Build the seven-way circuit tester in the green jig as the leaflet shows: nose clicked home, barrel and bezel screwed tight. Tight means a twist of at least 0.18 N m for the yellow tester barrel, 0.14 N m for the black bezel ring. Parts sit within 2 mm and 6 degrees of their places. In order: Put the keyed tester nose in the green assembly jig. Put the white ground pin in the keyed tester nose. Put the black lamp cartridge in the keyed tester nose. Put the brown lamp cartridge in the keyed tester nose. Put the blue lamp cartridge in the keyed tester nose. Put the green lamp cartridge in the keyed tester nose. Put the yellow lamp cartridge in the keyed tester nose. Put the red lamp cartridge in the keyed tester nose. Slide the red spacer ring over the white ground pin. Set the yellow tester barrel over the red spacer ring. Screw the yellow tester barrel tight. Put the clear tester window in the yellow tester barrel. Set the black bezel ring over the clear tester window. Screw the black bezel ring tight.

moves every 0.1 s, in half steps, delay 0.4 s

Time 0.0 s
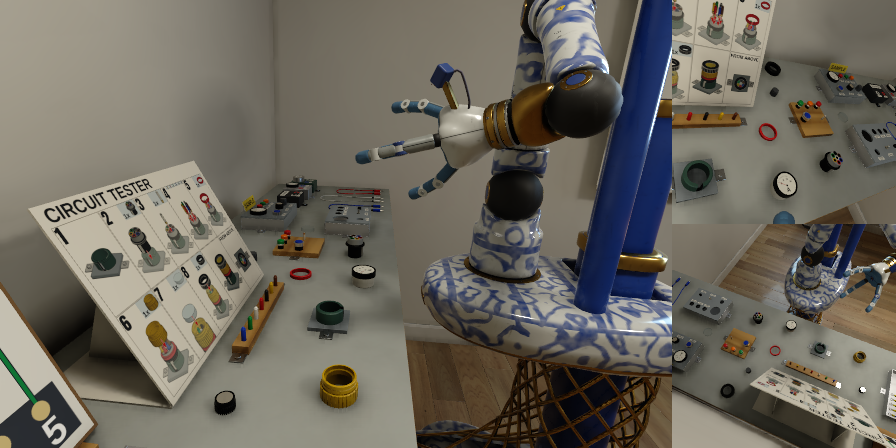C517 R522518403426530560563499578142t500418647i571541647m429541647e589460434

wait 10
R500496500t500506500i495497500m505497500
R500492500t500512500i490494500m510494500
Rt500511500i490494500m510494500
Rt500509499i491495499m509495499
Rt500506500i491495500m509495500
Rt500505500i490495500m510495500
Rt500506500i490494500m510494500
Rt500507500i490494500m510494500
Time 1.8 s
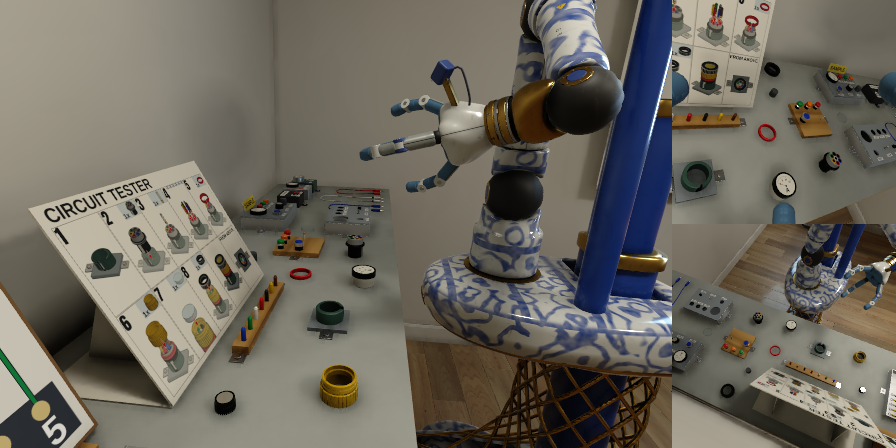C517 R522517403426530560563499578122t500431647i559534647m441534647e589460435

Rt500508500i490494500m510494500
Rt500508500i490494500m510494500
Rt500508500i490494500m510494500
Rt500508500i496498500m504498500
Rt500509500i496497500m504497500
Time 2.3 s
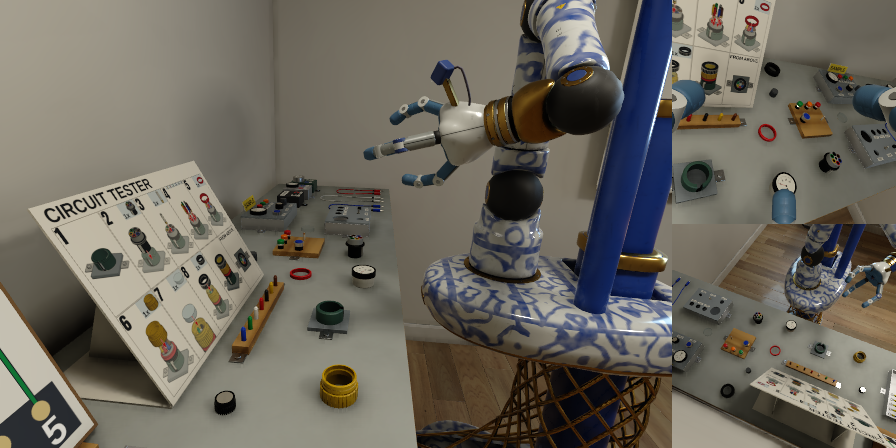C517 R522517403426530560563499578093t500441647i545526647m455526647e589460435

Rt500510500
Rt500502500i495497499m505497499
Rt500515497i478487493m522487493
Rt500503500i499500500m501500500
R497502505498502501500t500511498i491495498m509495498
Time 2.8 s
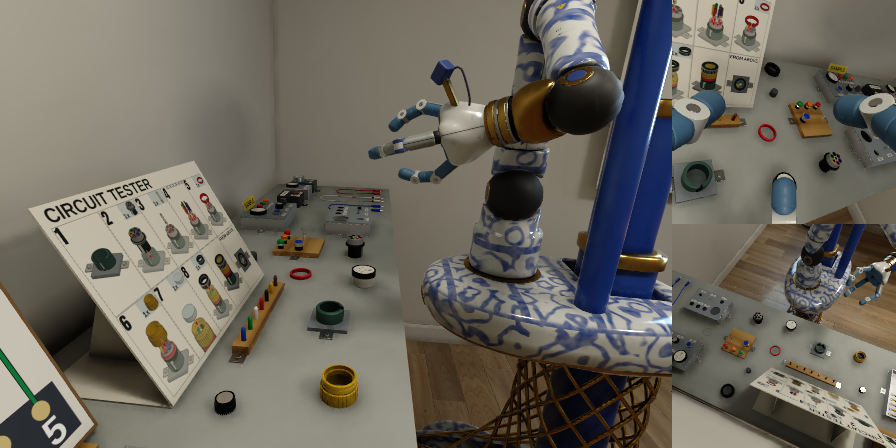C517 R522517403426530560563499578070t500454647i536521647m464521647e589460435

R494508514496506499500t500497501i511507503m489507503
R487516527491512497500
R483524541486518494500
R481532556479526494500
R481538568474532495500
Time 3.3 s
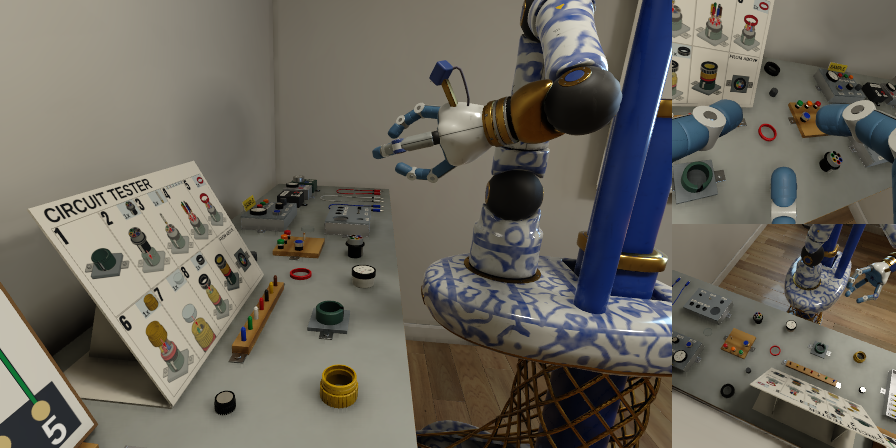C517 R522518404427531561564500577048t500465645i526515645m474515645e589460435

R481544577470540496500
R486550586466546498500
R494554592460552499500
R501556594457560504500
R506556592455566509500
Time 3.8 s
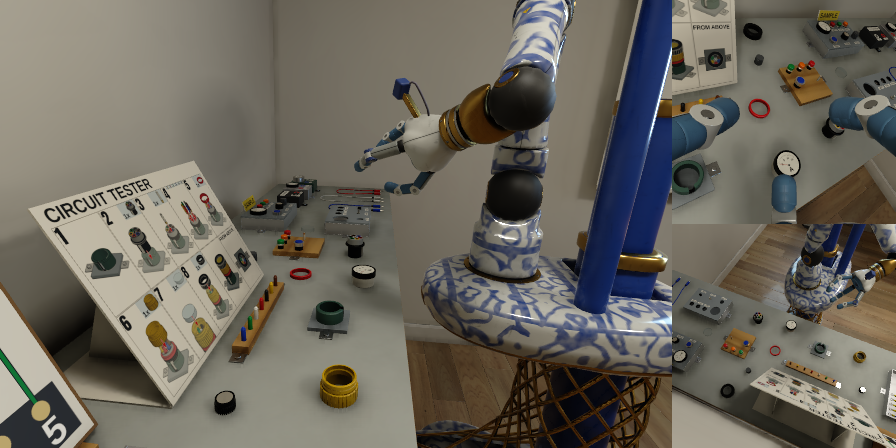C517 R517528421447548570583511555064t500460646i535520647m465520647e587459439

R514554588453572512500
R519552584455578516500e516498526
R521548577456582521500e520498519
R524548581452594529500e526498517
R520538575457592530500e527498513
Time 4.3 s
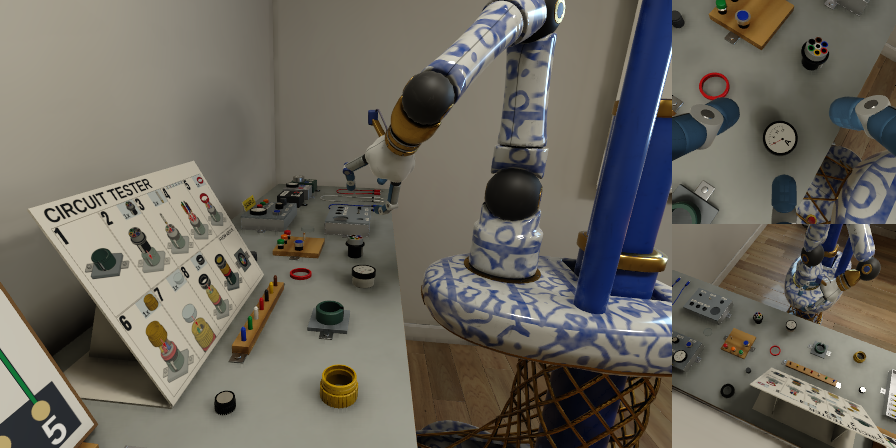C517 R519545446485575564596527491064t500460646i535520647m465520647e587458447

R515528564465588529500e525500507
R511522559469588530500e526502503
R509516558472586531500e525502499
R509512558478582532500e524500495
R508508556482576530500e522500489
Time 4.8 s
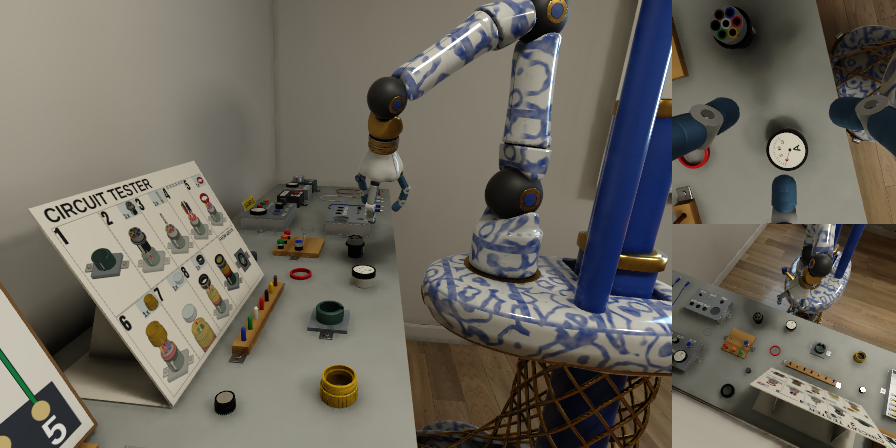C517 R525557466504595530539526412064t500460646i535520647m465520647e594458451

R508504554485570527500e517502489
R507500552488562524500e513502488
R508498548490554522500e511502488
R508496539492546517500e509502489
R507498531496534514500e505502490
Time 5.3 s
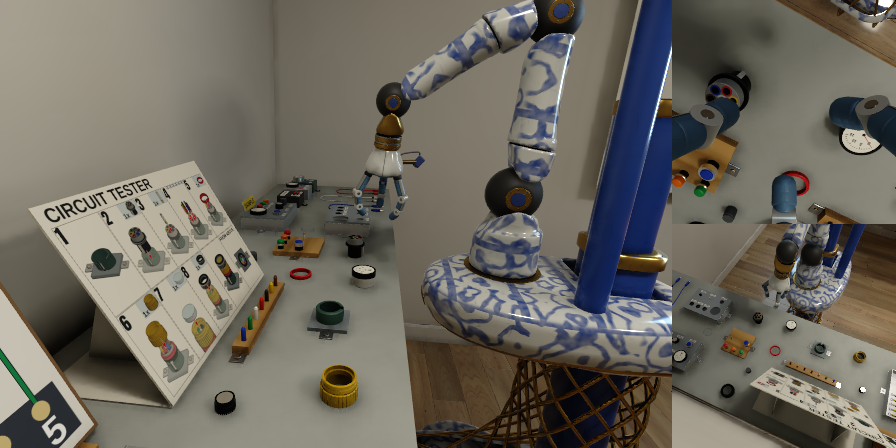C517 R527560481490599511463507408064t500460646i535520647m465520647e600458450

R505498524497524509500
R504498513499514504500
hold
hold
hold
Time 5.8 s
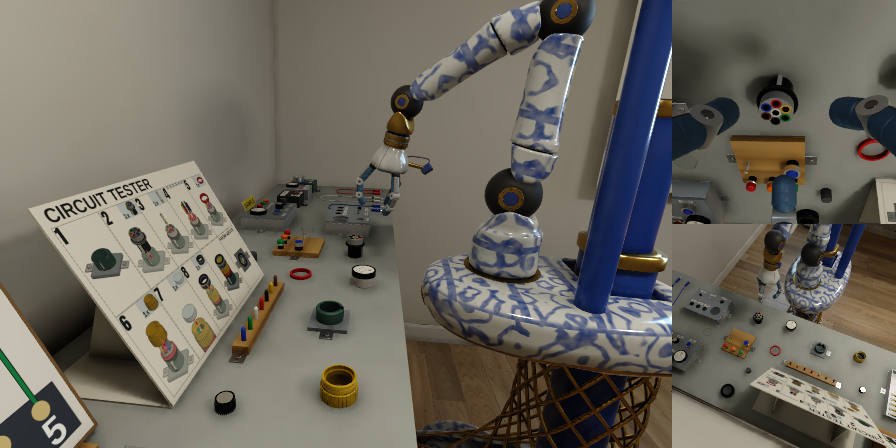C517 R528559490481598510434495425064t500460646i535520647m465520647e602459447

R487512504496500495500
R470526511493500490500
R451540517491500484500
R443552519487500479500
R449558517488500481500
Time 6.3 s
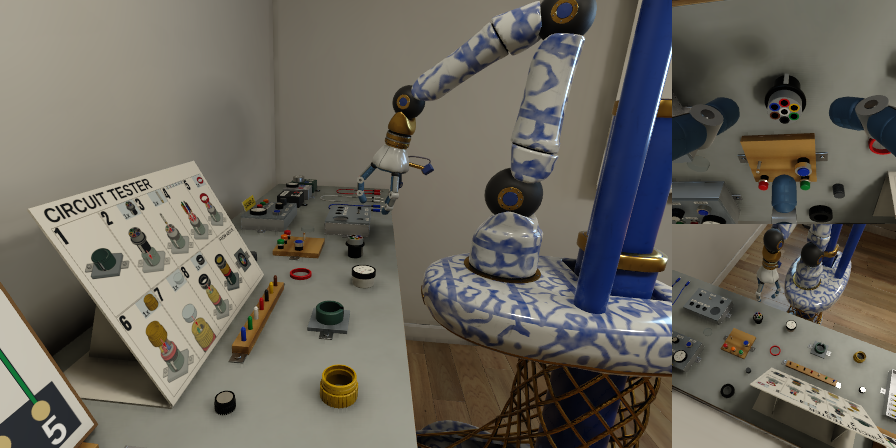C517 R527560491482598510432495427064t500460646i535520647m465520647e599458448

R462558513492500488500
R481548508496500495500
R493536504
R498518501500500500500
hold
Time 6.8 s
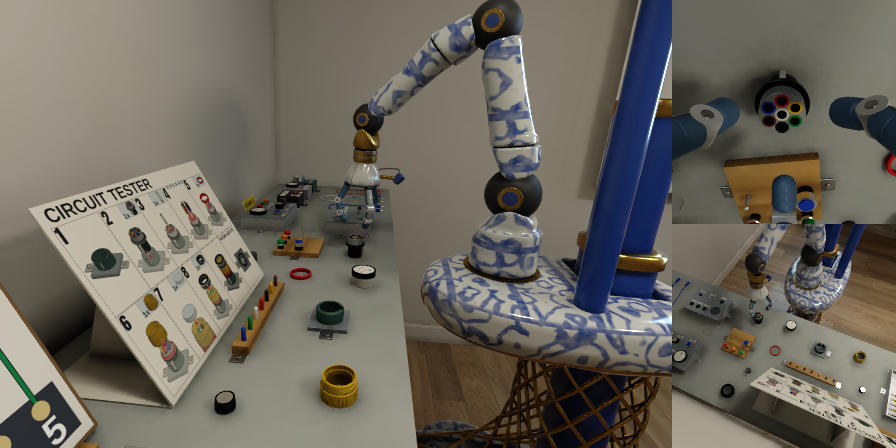C517 R514576495499600500431499427064t500460646i535520647m465520647e572462463

hold
hold
hold
R502504501
R502510501
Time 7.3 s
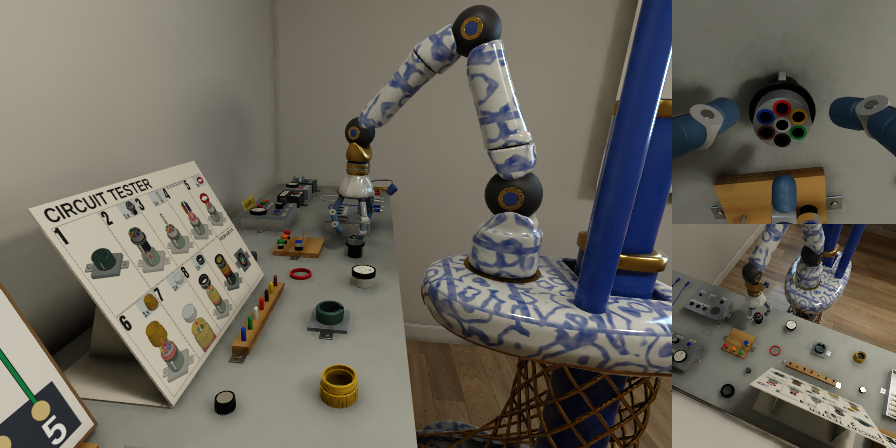C517 R514579495500600500431500427064t500460646i535520647m465520647e568463465

R502512501
R501510502
R500510500
R500510500
R500510500
R500510500
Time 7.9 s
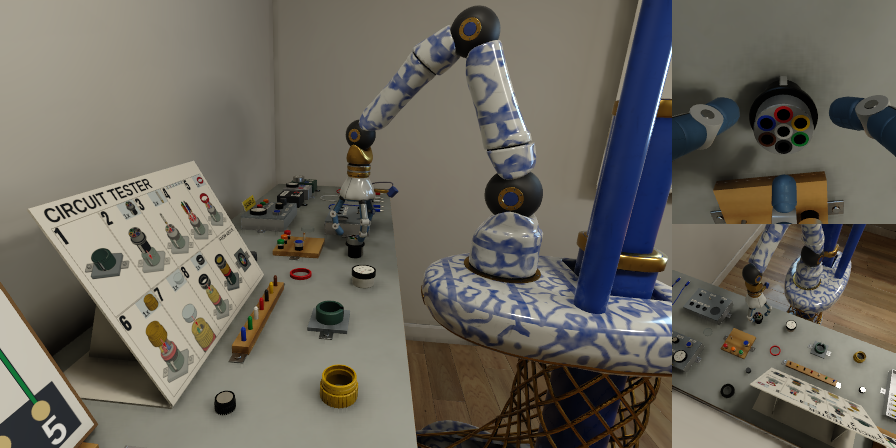C517 R514582495500600500431500427064t500460646i535520647m465520647e567464466

R500510500
R500506500
hold
hold
Rt500502500i497498500m503498500
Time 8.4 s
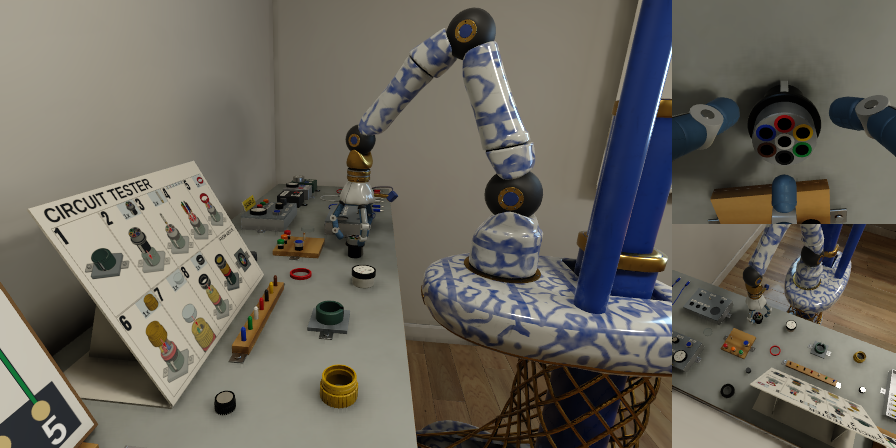C517 R514585495500600500431500427064t500460646i535520647m465520647e565465467

Rt500505500i495497500m505497500
hold
Rt500505500i495497500m505497500
Rt500505500i495497500m505497500
Rm505497500
Rt500504500i495497500m505497500
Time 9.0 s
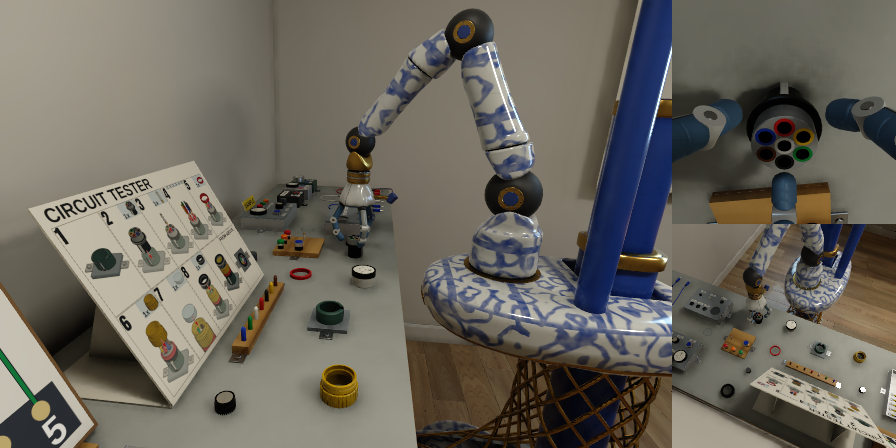C517 R514585495500600500431500427056t500464646i531518647m469518647e565465467

Rt500504500i495497500m505497500
Rt500504500i495497500m505497500
Rt500504500i495497500m505497500
Rt500500501i499499499m501499499
Rt500511496i484491493m516491493
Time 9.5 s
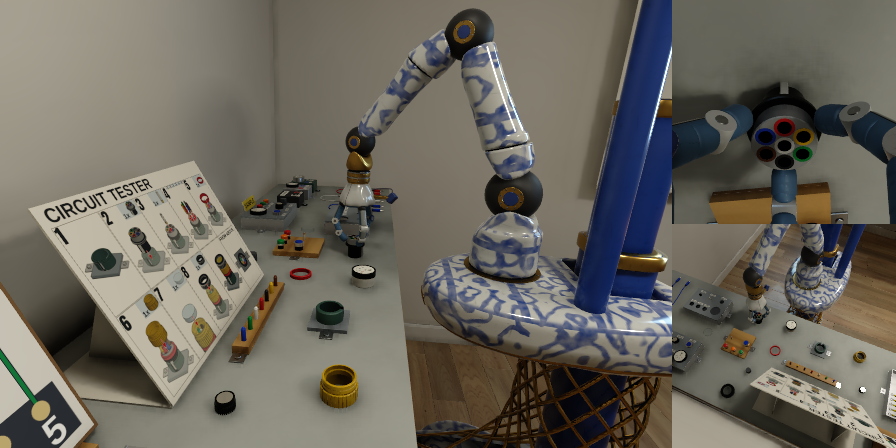C517 R514585495500600500431500427040t500471646i524514647m476514647e565465467

Rt500523489i471483482m529484482
Rt500532482i462479472m538479472
R500496500
R500480500t500529484i464480474m536479473
R501460496m536478473
R498442480500498500500
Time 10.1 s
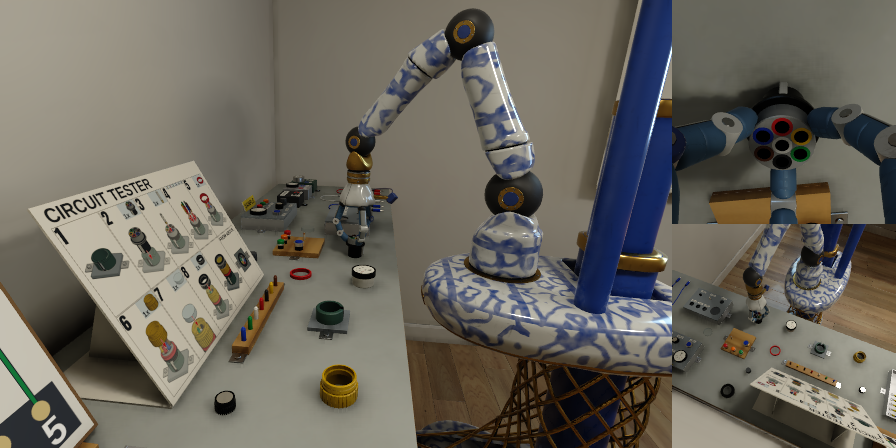C517 R514585495500600500431500427034t500474646i521512646m479512646e565465467

R492432459
R488442431500498500500
R485460408500496500500
R484476396499494498500
R481486393499494498500
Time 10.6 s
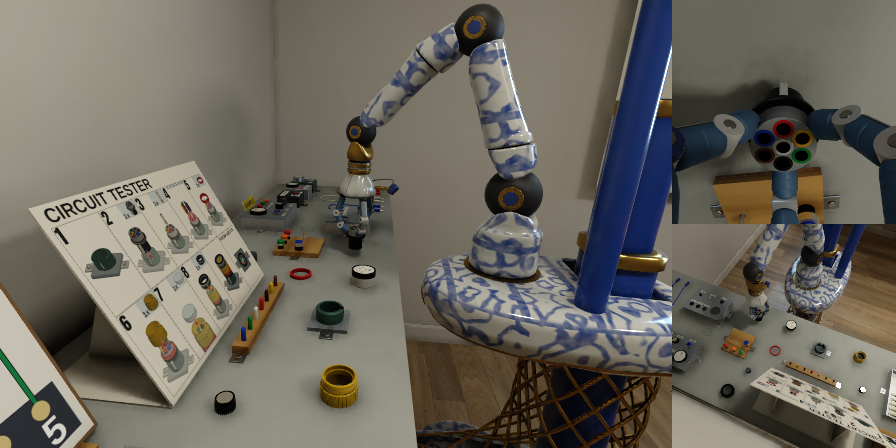C517 R514573491499600500432500427034t500475645i521513646m479513646e573461461

R480496391498494501500
R480504391498494501500
R482506391498494501500
R480506391498494501500
R481506393498494501500
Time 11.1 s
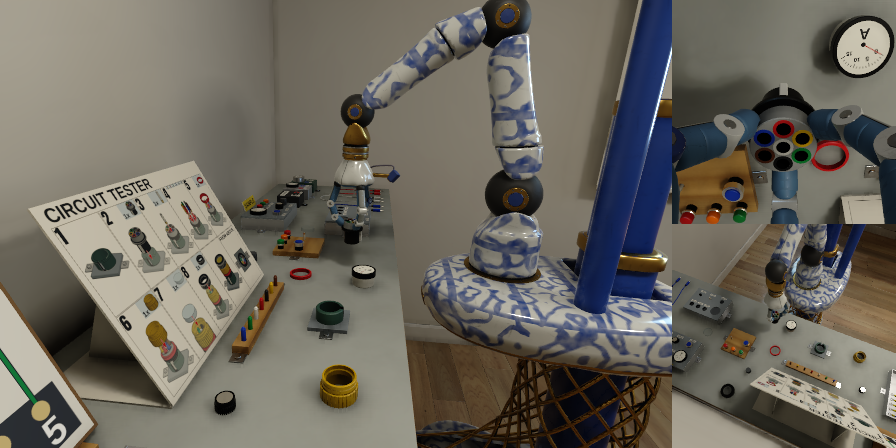C517 R509567463500600501436500423034t500475645i521513646m479513646e577460454

R481506393498494501500
R483506392498496501500
R482506397498496501500
R485508413498496501500
R489512434
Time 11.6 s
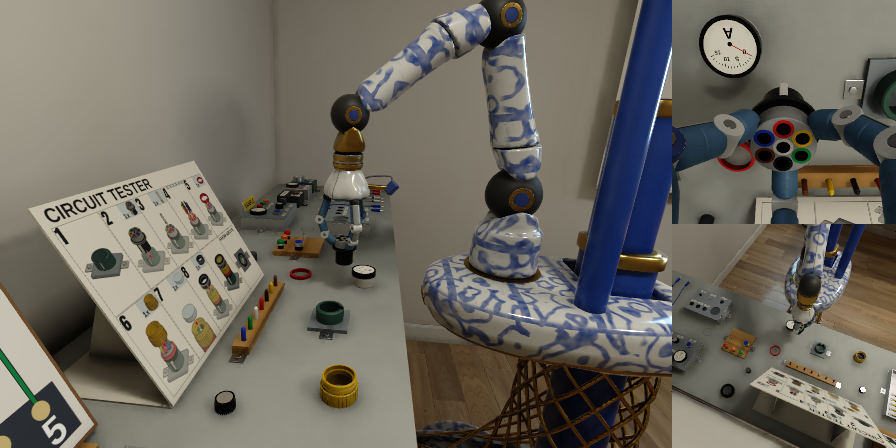C517 R504568436500600501440501420034t500475645i521513646m479513646e571461450

R493518462
R496524487
R500518500
R501506502
hold
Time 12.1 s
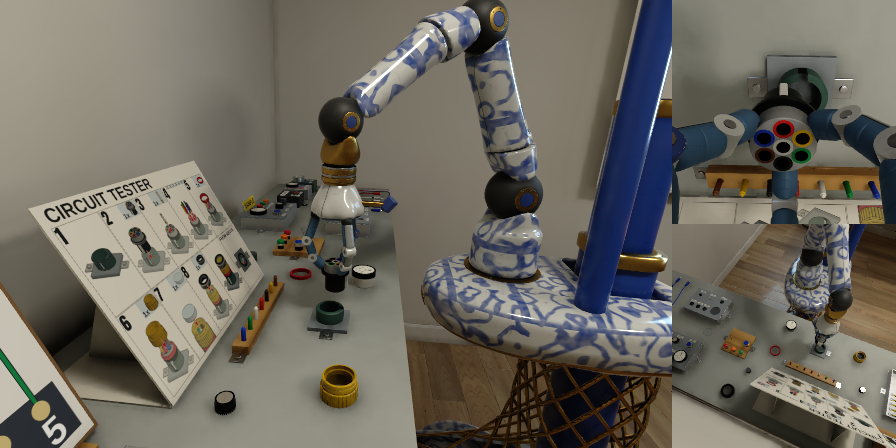C517 R500571412500600501442501419034t500475645i521513646m479513646e561465444

hold
R495504497
R489510493498498501500
hold
R498502499500500500500
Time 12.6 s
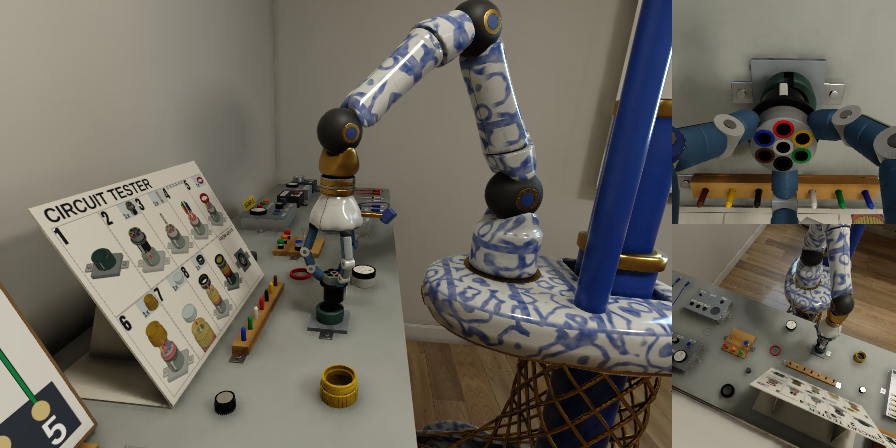C517 R500574412500600500442500419034t500475645i521513646m479513646e560465444

hold
Rm536477473
hold
R500502500
R500506500
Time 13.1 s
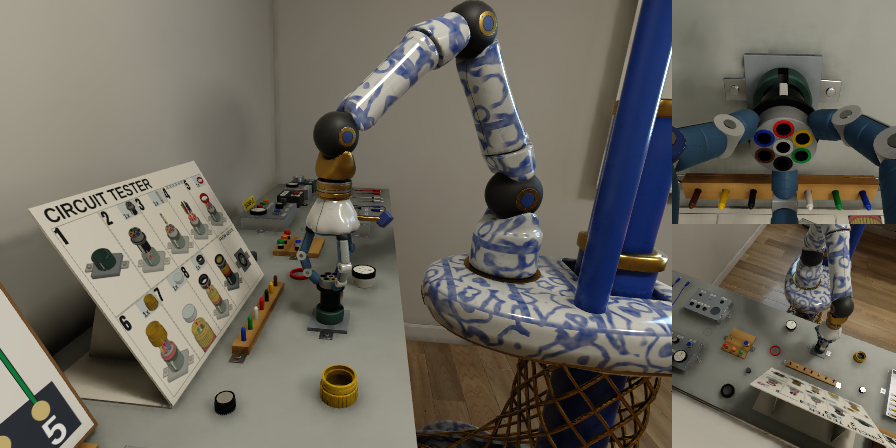C517 R499576411500600500442500418034t500475645i521513646m479513646e558466444

R501508502
R501508502
R500510500
R499512498
R500510500
